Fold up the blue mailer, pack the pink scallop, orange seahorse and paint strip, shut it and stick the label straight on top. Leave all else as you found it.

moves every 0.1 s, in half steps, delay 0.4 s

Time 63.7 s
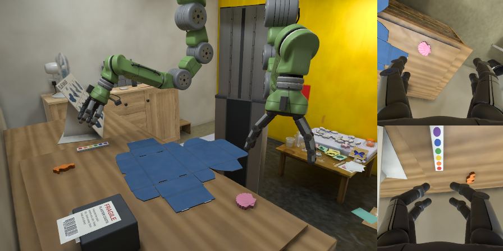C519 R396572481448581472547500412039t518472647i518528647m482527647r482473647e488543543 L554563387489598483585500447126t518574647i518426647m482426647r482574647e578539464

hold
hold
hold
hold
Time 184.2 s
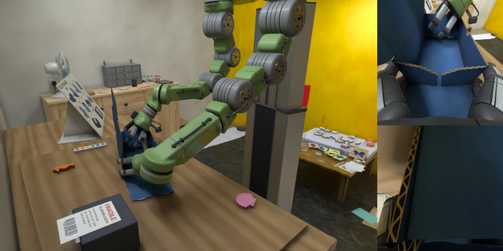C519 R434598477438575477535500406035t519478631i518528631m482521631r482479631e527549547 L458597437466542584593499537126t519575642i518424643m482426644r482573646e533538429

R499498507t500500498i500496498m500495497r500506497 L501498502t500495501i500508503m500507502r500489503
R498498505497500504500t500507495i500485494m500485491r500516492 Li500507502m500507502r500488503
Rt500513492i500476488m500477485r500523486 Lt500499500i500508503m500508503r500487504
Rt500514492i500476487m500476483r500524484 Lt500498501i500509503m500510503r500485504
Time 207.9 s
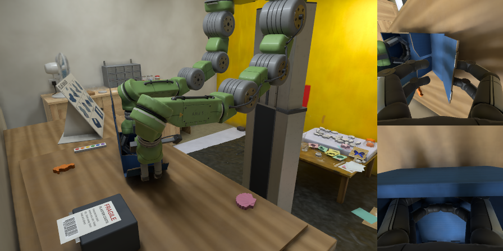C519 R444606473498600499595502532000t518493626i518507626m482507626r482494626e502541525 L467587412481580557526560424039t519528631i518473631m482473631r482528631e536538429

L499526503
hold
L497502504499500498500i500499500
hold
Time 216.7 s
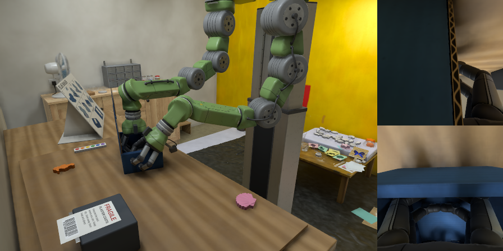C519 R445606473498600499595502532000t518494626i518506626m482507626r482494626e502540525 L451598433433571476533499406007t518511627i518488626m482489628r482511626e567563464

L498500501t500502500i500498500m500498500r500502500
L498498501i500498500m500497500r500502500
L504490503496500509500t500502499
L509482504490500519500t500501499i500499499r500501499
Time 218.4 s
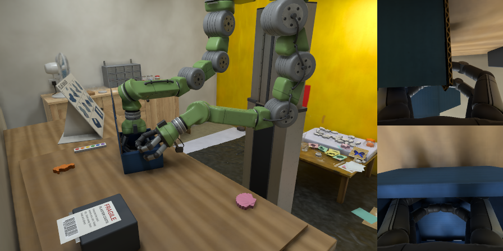C519 R445606473499600499595502532000t518494626i518506626m482507626r482494626e502540525 L456588435417545468533495406017t518515627i518482627m482485628r482513626e583564467

L498504501m500505500r500495500
Lm500505500r500495500
Lm500505500r500495500
Li500501499m500501499r500499499
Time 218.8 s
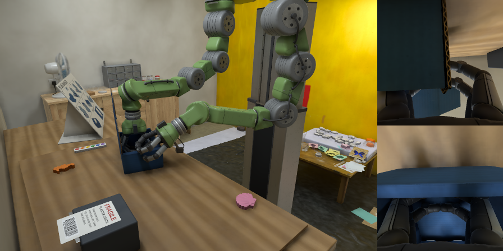C519 R445606473498600499595502532000t518494626i518506626m482507626r482494626e502540525 L456589435418547468533494406020t518514631i518477631m482487630r482513631e583564467

Lt500493496i500512494m500508494r500490493
Lt500487492i500521488m500516487r500482486
Lt500484490i500526484m500521483r500476481
Li500519490m500519485r500478483
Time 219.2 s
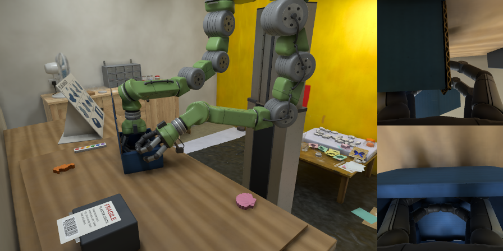C519 R445606473498600499595502532000t518494626i518506626m482507626r482494626e502540525 L456589435418547468533494406023t518515631i518477631m482493631r482509631e583564467

Lt501486492m500521485r500477484
Li500517491
Lt501485490i500518490m500523484
L497504502t500485490i500518490m500524483r500476483
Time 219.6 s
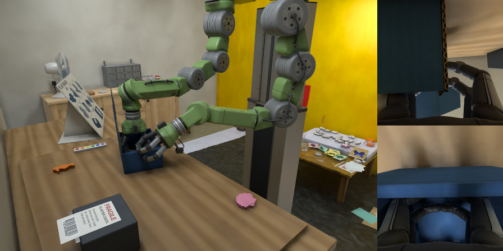C519 R445606473498600499595502532000t518494626i518506626m482507626r482494626e502540525 L456589435418547468533494406008t518510628i518486626m482495628r482506628e583565467

L498512501500500496500r500476482
L499520503500500491500
L499524503499500489500
L499528503500500491500
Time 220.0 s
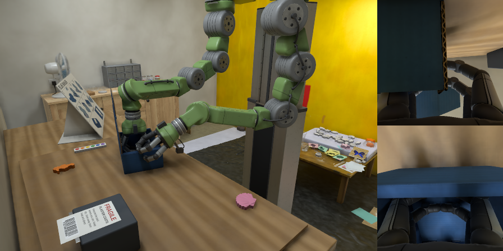C519 R445606473498600499595502532000t518494626i518506626m482507626r482494626e502540525 L456589435418547468533494406006t519509629i518487628m482495629r482505629e583564467

Li500519488
hold
hold
hold
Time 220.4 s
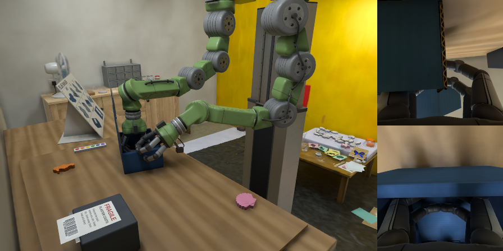C519 R445606473498600499595502532000t518493626i518506626m482507626r482494626e502540525 L456589435419549468532492406005t519509629i518488628m482496629r482506630e582564467

hold
hold
hold
L499528498499498494500
L499530498495498487500t499489492i500514491m500520486r500480486
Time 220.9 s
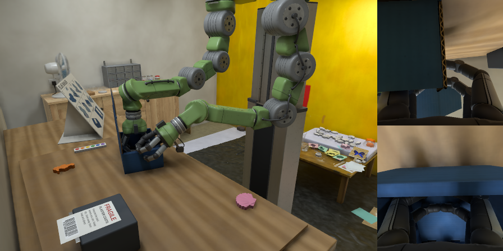C519 R445606473498600499595502532000t518494626i518506626m482507626r482494626e502540525 L456589435419550468532492406005t519509629i518488628m482496629r482506630e582564467

L501532497490498483500t499491495i500511494m500516490r500483490
Lt500493496i500508496m500513492r500485492
L501532497497500490500t500494497i500507497m500511494r500487494
L503530496497500490500t500495497i500505497m500510495r500489495
L503530496497500490500t500496498i500504498m500509496r500490496
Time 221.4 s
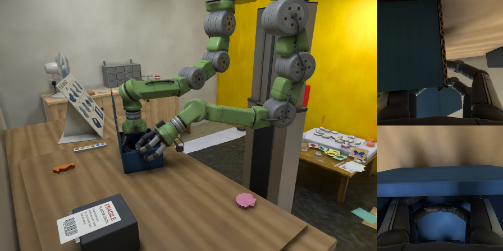C519 R445606473498600499595502532000t518494626i518506626m482507626r482494626e502540525 L456589435421551466533489406005t518509629i518488628m482496629r482506630e581564467

L503530496499498489500i500504498m500508496r500491496
L503530496502498487500t500497498i500504498m500508497
L503530496506498485500i500503498m500507497r500492497
L503530498506498483500
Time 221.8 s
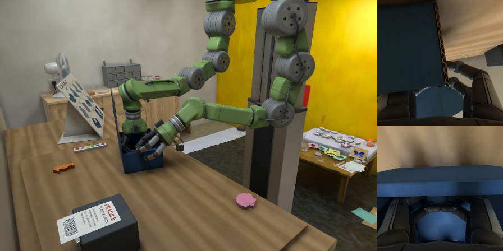C519 R445606473498600499595502532000t518494626i518506626m482507626r482494626e502540525 L456590435423553464532484407006t518509629i518487629m482496629r482506630e580564466

L503532498506498483500m500507498
L503532498506498485500t500497498i500503499
hold
L503530498i500502499
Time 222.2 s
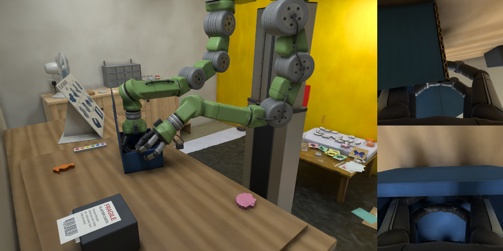C519 R445606473498600499595502532000t518494626i518506626m482507626r482494626e502540525 L456590435426557464532484407007t518509630i518487629m482495629r482506629e578564466

L503522498503500496500
L503512498506500499500
L503504496508500502500
L502496499506500503500
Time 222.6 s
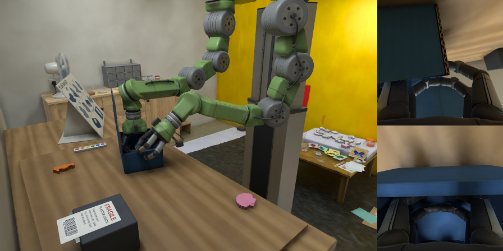C519 R445606473499600499595502532000t518494626i518506626m482507626r482494626e502540525 L456590436429562465533485407007t518510630i518487629m482495628r482506629e575564466

L500496500
L497496499501500502500i500503499
hold
Lm500508496
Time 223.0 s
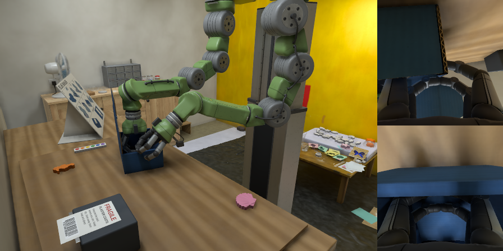C519 R445606473499600499595502532000t518494626i518507626m482507626r482494626e502540525 L457590435428562468532489406007t518510630i518487629m482495630r482506630e576564466

Lt500497499i500503499m500506498r500493497
L493498499503500505500t500499499i500501499m500502499r500498499
L490496499506500510500t500501500i500499500m500499500r500501500
L490496499t500502500i500498500
L495498498504500500500t500502500i500497500m500498499r500502499
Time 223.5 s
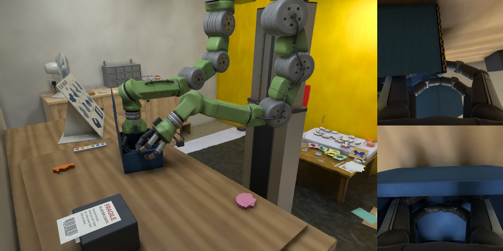C519 R445606473499600499595502532000t518494626i518507626m482507626r482494626e502540525 L457589435428561468532490406007t518509630i518487629m482495630r482506631e577564466

L497488499512500489500t500502500i500497500m500498499r500502499
L500472500520500475500t500506500i500494500m500493500r500507499
L501462502525498458500t500511500i500489501m500485501r500513500
L499462503523500448500t500512501i500487501m500484500r500515500
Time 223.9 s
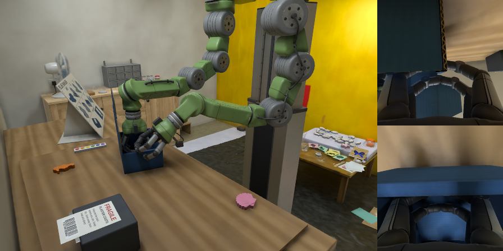C519 R445606473499600499595502532000t518494626i518507626m482507626r482494626e502540525 L456588435425558470533494406009t518511630i518486629m482494631r482508632e578564466

L498468501519500452500i500492501m500488500
R503526505 L499478498512500464500i500497501
R505514504 L499490498506500478500i500502500
R505494504 Lt500500499i500503500
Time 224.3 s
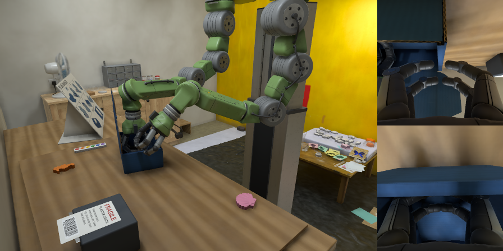C519 R445606473499600499595502532000t518494626i518507626m482507626r482494626e502540525 L456584436435572477533500406022t518517631i518480630m482487631r482514631e569561465

R505458504
R505418504i500499501
R506392506t500497503i500503503m500503503r500496503
R510392510498500505500t500497502
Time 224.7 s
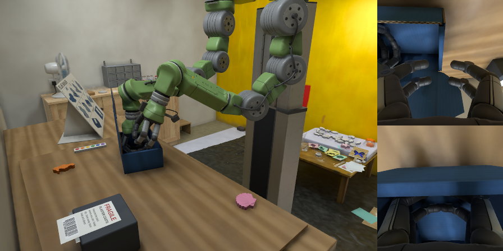C519 R445606473499600499595501532000t518494626i518507626m482507626r482494626e502540525 L457579436455588484533500405037t518526632i518472631m482476631r482525631e554555461

R519412530494500522500
R528432551487500537500e580538568 Le497498499
R530452557486500540500r500499500
R523464545490500531500
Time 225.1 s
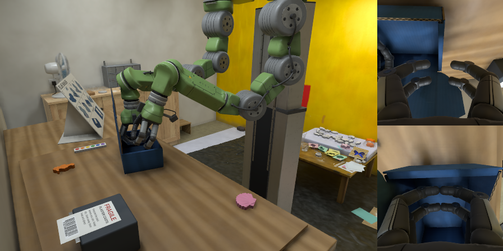C519 R445593473500600500595500532000t518492629i518507629m482508629r482493629e503536526 L456579436456589485533500406035t518525631i518475631m482475631r482525631e553555461

R512480525495500516500
R505492509498500505500
Le500508500
hold
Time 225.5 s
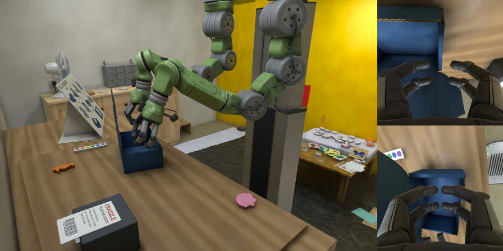C519 R449578481478597492592523531004t518490631i518510631m482510631r482490631e516540537 L457579436456589485533500405035t518525631i518475631m482475631r482525631e553555461

hold
hold
hold
L504498503
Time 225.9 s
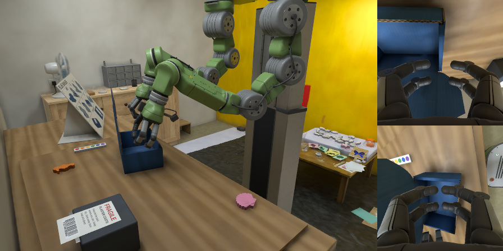C519 R450575484471595490590531531004t518490630i518510631m482510631r482490631e520542541 L457579436456589485533500405035t518525631i518475631m482475631r482525631e553555461

R503500501 L504498503
L503498501
hold
hold
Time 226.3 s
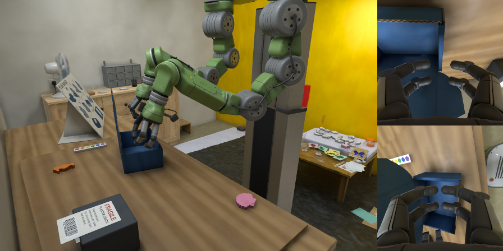C519 R451575484471595490590530531004t518490630i518510631m482510631r482489631e520542541 L457579436456589485533500405035t518525631i518475631m482475631r482525631e553555461

hold
Lt500500501i500499501m500499501r500501501
Lt500508508i500491508m500490508r500509508
Lt500526516i500474516m500473516r500526516
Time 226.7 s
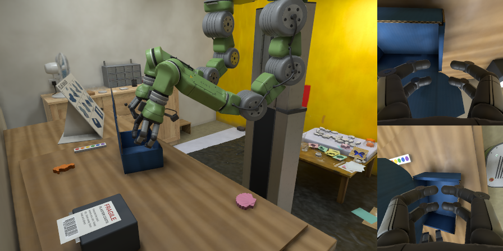C519 R451575484471595490590530531004t518490630i518510631m482510631r482489631e520542541 L457579436456589485533500405035t518525631i518475631m482475631r482525631e553555461

Lt500536515i500460515m500460515r500540515
Lt500534508i500465508m500465508r500535508
Lt500523501m500479501r500522501
Lt500514499i500489499m500489499r500511499
Lr500505499
hold
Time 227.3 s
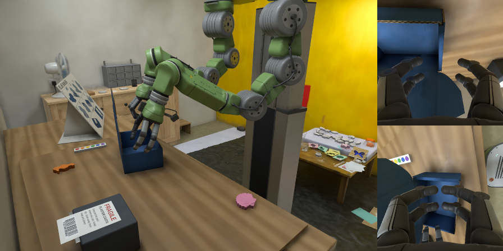C519 R451575484471595490590530531004t518490630i518510631m482510631r482489631e520542541 L457579436456589485533500405082t518549646i518450646m482450646r482549646e553555461

R499500507 L507498496500498500500t500492500i500505500m500505500r500496500
R495500519 L519492485502494499500t500487500i500512500m500511500r500490500
R485498538 L537486468503490496500i500511500m500511500r500489500
R474498560 L559480446506482494500t500492499i500510499m500510499r500490499
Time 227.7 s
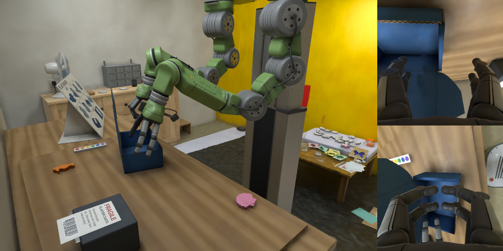C519 R451575484471595490590530531004t518490630i518510631m482510631r482489631e520542541 L457579436456589485533500405126t518574647i518427647m482427647r482573647e553555461

R470500572 L576480432508476491500t500494499i500511499m500510499r500490499
R474500560e501502513 L588486428508474491500t500495500i500511500m500511500r500490500e521498488
R483500539e501502511 L594498431508472489500t500495500i500505500m500505500r500496500
R494498517e499502503 L598510438508472489500t500494500i500505500m500505500r500495500
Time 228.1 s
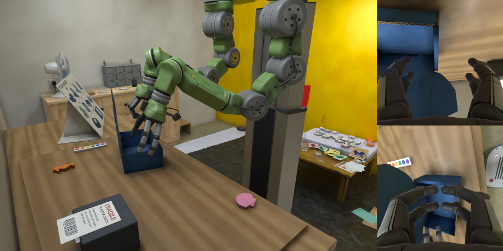C519 R449575488471595490590530531004t518490630i518510631m482510631r482489631e521542543 L461578433458589484536500407110t518563647i518437647m482436647r482564647e555555460

L601516443508472489500t500493500m500504500r500496500
L603520446508474489500t500499500m500503500r500496500
L603520446508474489500t500499500
L604522448509474488500t500501500i500503500m500502500r500498500e524502505
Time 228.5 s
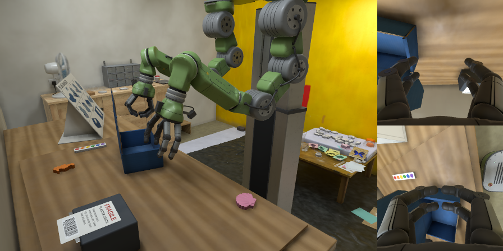C519 R444575499472595490590530531004t518490630i518510631m482510631r482489631e521543546 L477575418466592483552503415092t518556647i518448647m482448647r482554647e560554458

L602524449508472489500t500496500i500509500m500509500r500492500e521504504
L601524447508472489500t500498500i500500501m500501500r500499500e514504501
L601522447508474489500i500498500m500498500r500501500
L601520447508474489500
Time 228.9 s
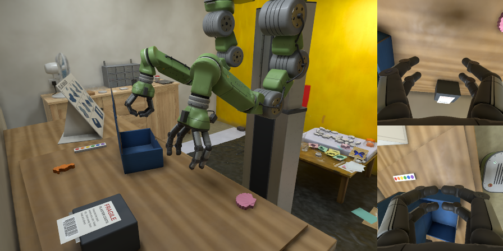C519 R444575500471595490590530531004t518490630i518510631m482510631r482489631e521543546 L498579406476596483567504426085t518551647i518451646m482451647r482550647e568553460

L593520452506476490500
L570516465504482491500
L546510479503488494500
L520502491
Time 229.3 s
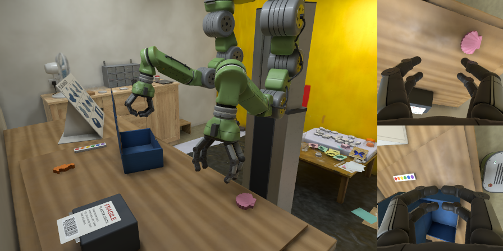C519 R444575500471595490590530531004t518490630i518510631m482510631r482489631e521543546 L519584396486598485580503440080t518549647i518453647m482454647r482547647e572554460

hold
L501498502
hold
hold
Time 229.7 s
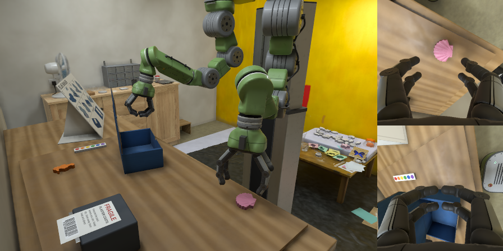C519 R444575500471595490590530531004t518490630i518510631m482510631r482489631e521543546 L534587388493599488587500451082t518549647i518451646m482451647r482549647e572553458

hold
R500498500 L500500500
hold
hold
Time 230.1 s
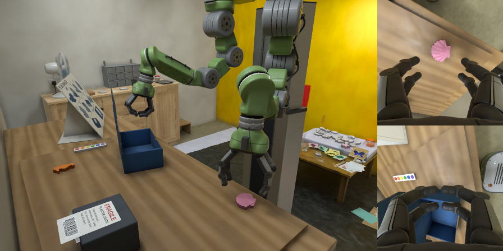C519 R444575500471595490590530531004t518490630i518510631m482510631r482489631e521543546 L534588387494599488588500452082t518549647i518451646m482451647r482549647e572553458

R501500502
hold
L501500502t500498500i500502500m500501500r500499500
L501510502t500492500i500508500m500507500r500493500
L500524500t500488500i500512500m500512500r500488500
L500542500i500512500m500512500r500488500
L502554499t500491500i500512500m500512500r500488500
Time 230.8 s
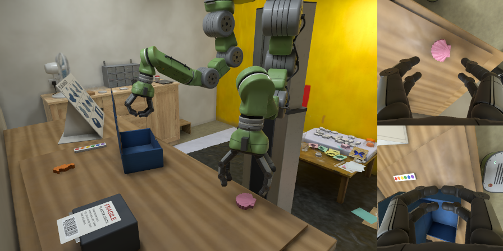C519 R443575500471595490590530531004t518490630i518510631m482510631r482489631e521543546 L534588387494599488588500452082t518549647i518451646m482451647r482549647e572553458

L502550499t500489500i500511500m500512500r500488500
L501538502t500497499i500505499m500505499r500495499
L501520502t500499500i500501500m500501500r500499500
Lt501500500m500501500r500499500
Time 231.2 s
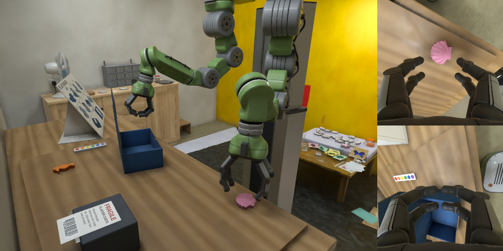C519 R443575500471595490590530531004t518490630i518510631m482510631r482489631e521543546 L534593387494599488588500452061t518539647i518461646m482461647r482539647e573555459

Lt500492499i500508499m500508499r500492499
L501502502t500489498i500512498m500513497r500487497
Li500514498m500512497r500488497
Lt500489498i500516497m500509498r500490498
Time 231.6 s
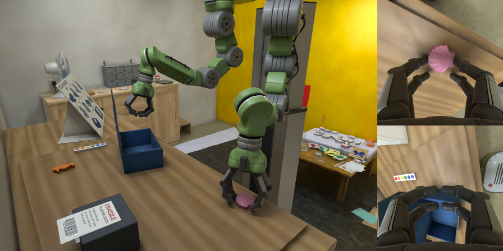C519 R443575500471595490590530531004t518490630i518510631m482510631r482489631e521543546 L534601387494599488588500452049t518534646i518468646m482469646r482530646e573558460

Lt500488497i500518496m500507498r500493498
Lt500487497i500519496m500506498r500494498
Lt500487497m500504499
Lt500488497i500517496m500500501r500500501
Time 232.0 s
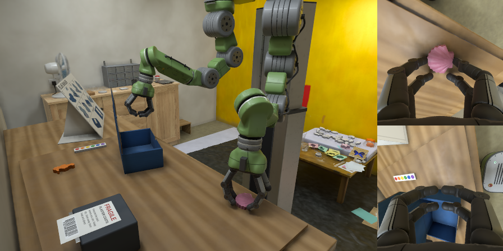C519 R443575500471595490590530531004t518490630i518510631m482510631r482489631e521543546 L534601387493599488588500452047t518531646i518468646m482480644r482520644e573558460

Lt500490498i500515497m500497501r500503501
Lt500491499i500513498m500495502r500505502
L503490501t500493499i500512499m500494502r500506502
L503478501i500511498
